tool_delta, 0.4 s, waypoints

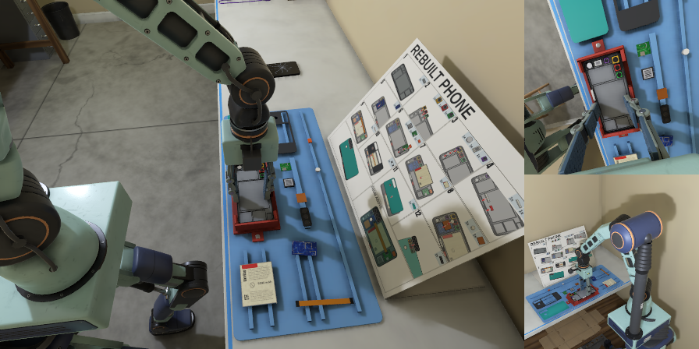R -40 537 391, -4 100 0, 99 4 11, 54. Camera 578, -2 78 63, 100 3 0

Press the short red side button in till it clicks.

R484511485502503478485
